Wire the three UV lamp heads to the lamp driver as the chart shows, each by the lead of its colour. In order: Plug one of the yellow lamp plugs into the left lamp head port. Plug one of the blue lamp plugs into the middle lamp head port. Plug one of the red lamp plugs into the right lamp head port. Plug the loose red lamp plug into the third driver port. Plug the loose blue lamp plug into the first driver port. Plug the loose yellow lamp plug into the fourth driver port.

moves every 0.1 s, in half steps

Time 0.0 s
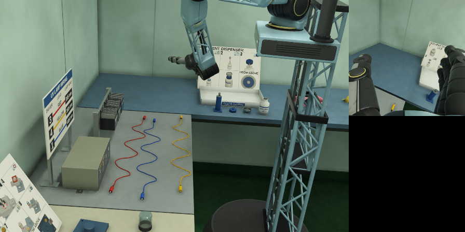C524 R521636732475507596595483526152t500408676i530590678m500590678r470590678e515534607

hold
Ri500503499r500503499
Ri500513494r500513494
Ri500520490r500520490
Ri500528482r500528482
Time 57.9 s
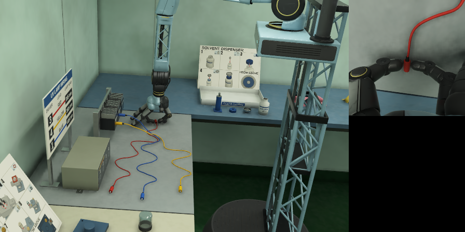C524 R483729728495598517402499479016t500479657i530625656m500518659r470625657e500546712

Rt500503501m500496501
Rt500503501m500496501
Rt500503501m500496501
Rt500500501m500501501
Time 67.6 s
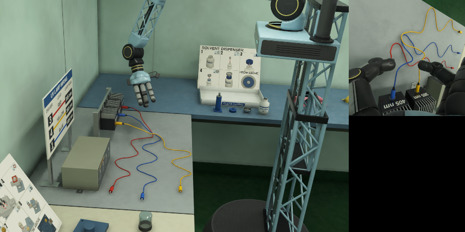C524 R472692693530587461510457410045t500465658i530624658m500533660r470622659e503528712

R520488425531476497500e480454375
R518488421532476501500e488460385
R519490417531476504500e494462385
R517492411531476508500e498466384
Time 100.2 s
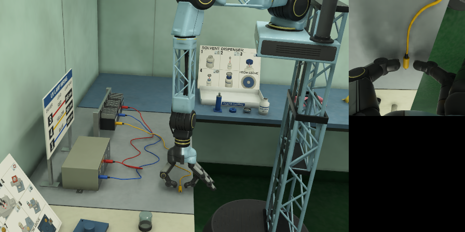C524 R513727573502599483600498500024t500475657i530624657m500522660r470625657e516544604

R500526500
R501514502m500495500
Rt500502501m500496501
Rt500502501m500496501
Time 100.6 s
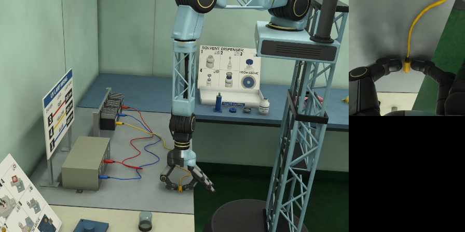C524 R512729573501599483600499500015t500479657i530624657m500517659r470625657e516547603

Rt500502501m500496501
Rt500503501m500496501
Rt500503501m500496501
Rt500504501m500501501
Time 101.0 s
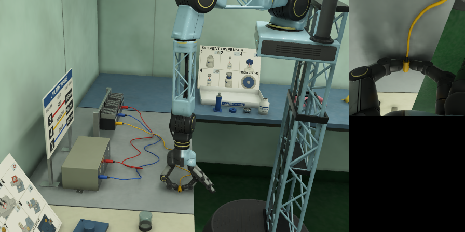C524 R512729573501599483600499500010t500481657i530624657m500514660r470625657e516546603

Rt500499500m500498499
Rt500506497i500498502m500487493r500495504
Rt500512493i500494505m500477486r500493506
Rt500516491i500491508m500474482r500493506
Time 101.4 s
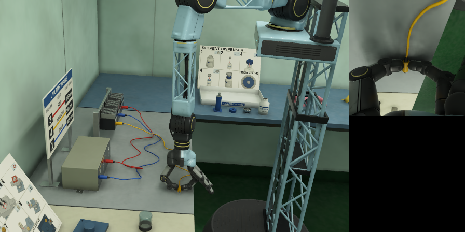C524 R512729573501599483600499500006t500482656i530621660m500511658r470620660e516547603

Ri500491507m500476484r500492506
Rt500517492i500492506m500475484r500492506
Ri500492506r500492506
Ri500492505r500492505
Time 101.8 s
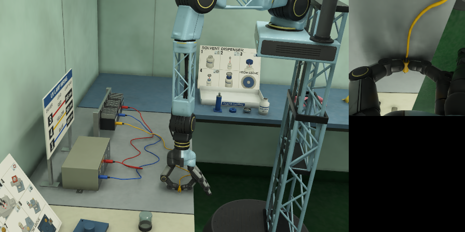C524 R512729573501599483600499500005t500483656i530611668m500511658r470612667e516547603

Ri500492505m500474483r500492505e496504506
R504504499i500496502r500492505
Ri500495503r500492505e491508512
Ri500495503r500492504
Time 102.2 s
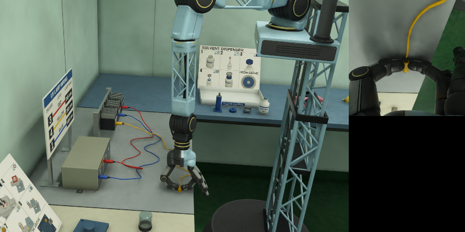C524 R512729573501599483600499500005t500483656i530604672m500511659r470602673e515547604

hold
R503492501498500501500
R501472502497502499500i500498501r500496502
R489458510495510498500t500514492m500476484
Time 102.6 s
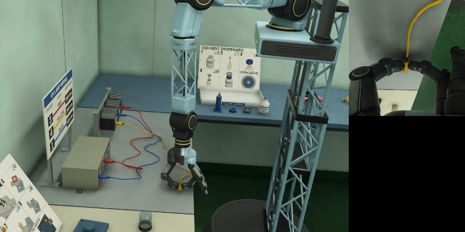C524 R512725573501598482600499499005t500483657i530600674m500512659r470596676e514545606

R474454522490520497500t500511494i500497501m500480488r500494503
R462462531486528497500t500507496i500496502m500485492r500494502
R457472535485532495500m500486492r500497501e448488608
R457480535483534495500t500509495i500497501m500483490r500500499e448500619
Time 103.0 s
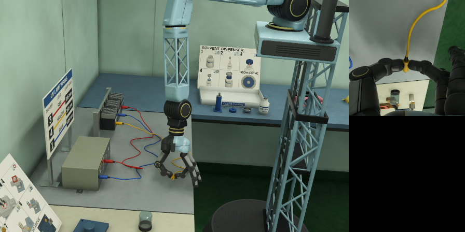C524 R504718580499596473598495478006t500483657i530597676m500512660r470591678e506539622

R458484537483534494500t500508496i500499500m500486492r500502499
R458486537482532492500t500509495m500483490r500502499
R455486535482532492500t500511494i500499500m500481488r500502499
R458488537482532492500t500513492m500478485
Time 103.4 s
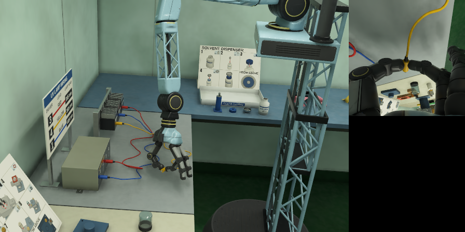C524 R495715587496592462589486456006t500483657i530595676m500512660r470593677e497541648

R460490536481532490500t500515491m500476483r500502500
R458490537481532490500t500516490m500474481
R455490535481530490500
R457492535481530488500t500518490m500472481
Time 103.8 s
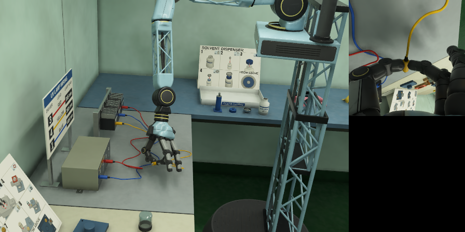C524 R486713595493588452575473440005t500483657i530594677m500511659r470595677e494548675

R455494535480530486500t500516491m500475483r500499500
R456496537480530486500t500517490m500474482
R458496537480528486500t500517490m500472481
R457496535479528484500
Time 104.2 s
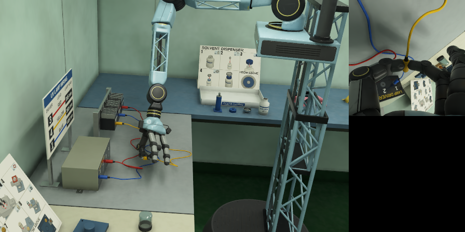C524 R477712602491581442557457430005t500483657i530594676m500511660r470594677e497559703

R457498535479528484500
R455500535481528483500t500516491m500474483
R457502535481526482500t500517489m500472480
R457502535479526482500
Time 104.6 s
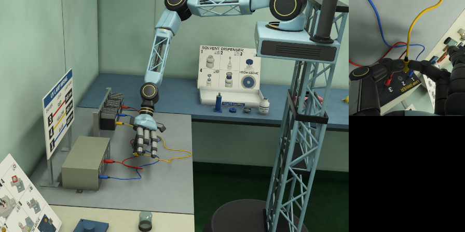C524 R468712609489574434536441428005t500483657i530594676m500511660r470594677e505573724

R456504537479526482500
R455506535478524480500t500516491m500474483
R455508533480524480500t500517489m500472480
R451514529481524482500
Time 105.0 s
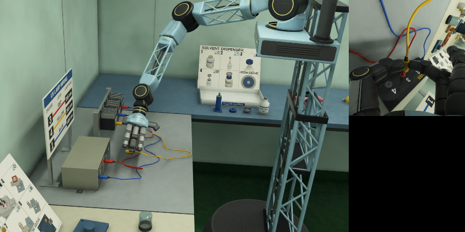C524 R458714617486566426513427433005t500483657i530594676m500511660r470594677e515588737

R444520522484524485500t500516491m500474483e529566511
R447526513487520488500t500517489m500472480e519556495
R457520505492514495500e509538488
R477514500495508498500e505524492
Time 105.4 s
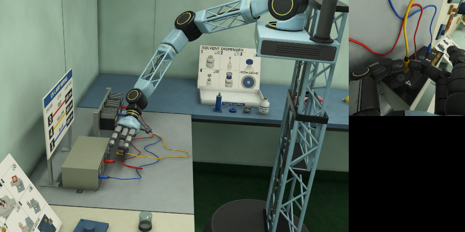C524 R448718619482560422499421439005t500483657i530594676m500511660r470594677e520599737

Re503512497
Rt500514492i500498501m500477485r500499500
R500500500t500511494i500495502m500481489r500495502
Rt500508496m500486492r500496502
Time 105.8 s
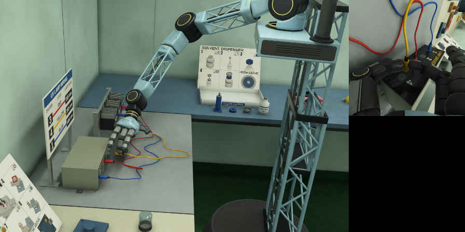C524 R448719619481560422499421439005t500483657i530592678m500511660r470591677e520601737

R492504503i500499500r500499501
R483508506503498501500i500502499r500502499
R479510508
R479508506
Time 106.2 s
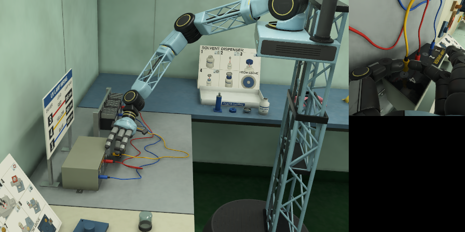C524 R444720620482561423500421438006t500483658i530592677m500512660r470592677e519601735

R482504504i500502499r500502499
R482502502
R487500500
hold
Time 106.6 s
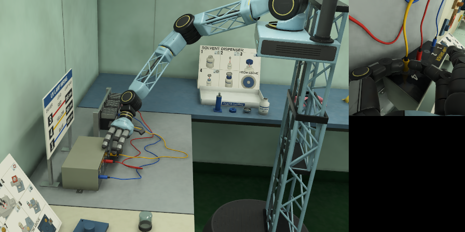C524 R442721620482561423500421438006t500483658i530594676m500512660r470593677e518602733

Rt500510495i500501500m500483490r500501500
Rt500512493m500480487
Rt500514492m500477485
R496500499t500516490m500474482
R490500502t500518489m500472480
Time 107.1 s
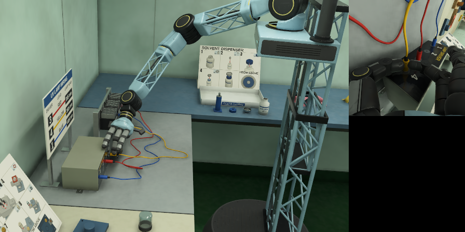C524 R442721620481561423500421438005t500483657i530595676m500511660r470594677e518602733

R487500500
R484500502
R482498502
R482498502
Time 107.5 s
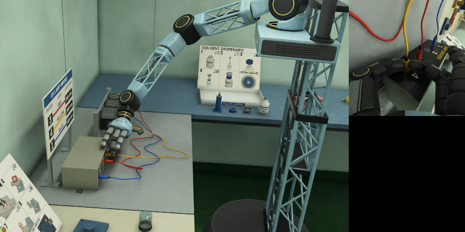C524 R440721620482561423500421438005t500483657i530595676m500511660r470594677e518603732

R484498502
hold
hold
R494498502
R503498501
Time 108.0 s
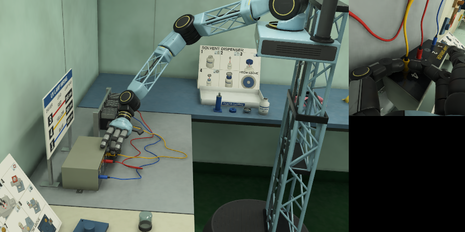C524 R440721620481561423499421438005t500483657i530595676m500511660r470594677e518603732

R503498501
R503498501
hold
hold
R501500502t500509495m500484491
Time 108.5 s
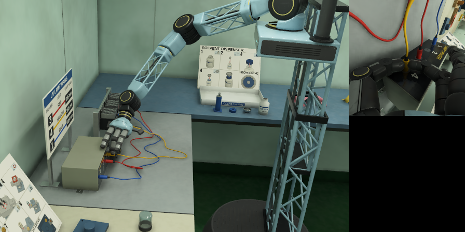C524 R440721620481561423500421438005t500483658i530595676m500511660r470594677e518602732

R499500503t500499500m500499500
Rm500500501
R498500501t500499500m500500499
Rt500499500m500500499
Rm500500499
Rt500495499i500502499m500504499r500502499
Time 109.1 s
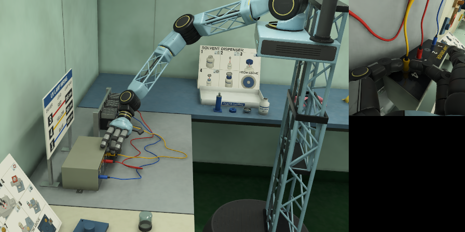C524 R440721620481561423500421438010t500481658i530595676m500514661r470594677e518602732

Rt500492500i500515492m500509499r500516492
Rt500493500i500517491m500509499r500517491
Rt500498500i500520488m500505500r500516490
R504500501i500516489m500501500r500513491
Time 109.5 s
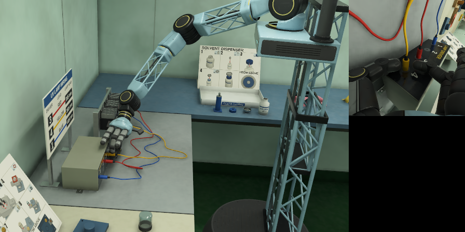C524 R440720620481561423500421438023t500476657i530613666m500522660r470611667e518602732

R520500501t500499501i500513490r500513490
R538494505t500497501i500508493m500501500r500511491
R556482520t500492502m500505500
R567468537503500501500t500497500i500502498m500502500r500505496
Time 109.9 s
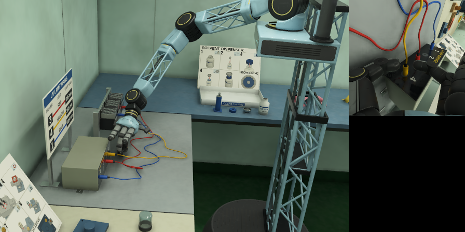C524 R449718623481561423500422438028t500473658i530621660m500524660r470621661e521600738

R573456550510502503500t500496500i500504496m500504500
R575452554515504505500t500495499m500506500
R575450554520504508500t500491501m500509500r500501499
R577450553524506508500t500489506i500503497m500511505
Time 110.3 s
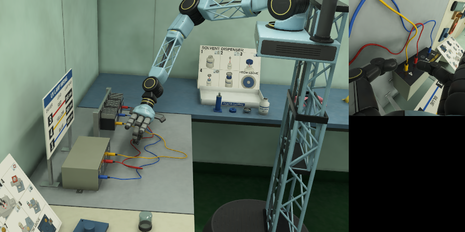C524 R464708635475569432501430429041t500467658i530621660m500531660r470625657e524582752

R575450554526506508500t500488511m500512510
R574450552526506508500t500489514m500511514
R574450552527506509500t500492512i500503497m500509512
R574450552527508509500e484380478
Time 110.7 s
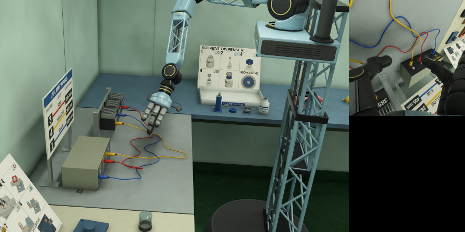C524 R480698647466578447501444417068t500454673i530620661m500545675r470625657e522556753

R568456548526506508500e487400475
R557462541522506507500i500503497e489418474
R541472530517504505500t500501499e492444479
R526482520511502502500i500503497e493464481
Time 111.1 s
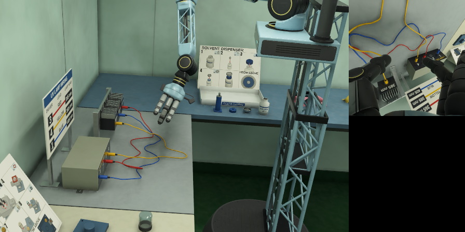C524 R491690655460582460500456410070t500453675i530618663m500546677r470625657e521539750

R514492510t500500499i500506494
R503496503503500501500
hold
R499500498
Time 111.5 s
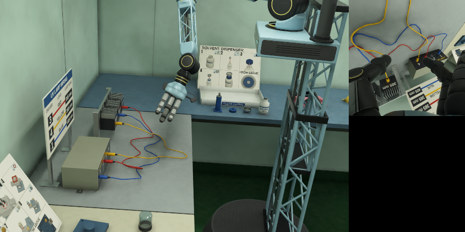C524 R492689656460583461500458409070t500453674i530619662m500546677r470625657e520537748

hold
hold
hold
hold
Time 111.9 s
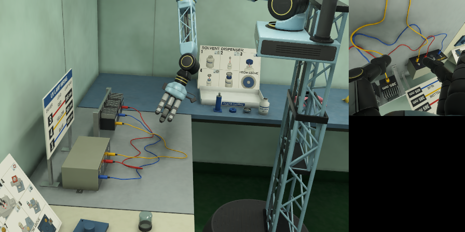C524 R492690656460583461500458409070t500453674i530619662m500546677r470625657e520537748

hold
hold
hold
hold
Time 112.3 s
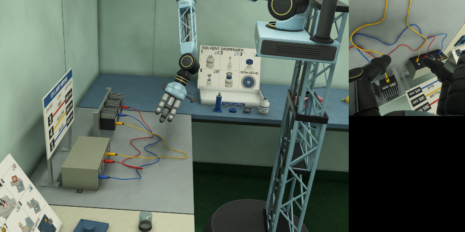C524 R492690656460583461500458409070t500453674i530619662m500546677r470625657e520537748

done
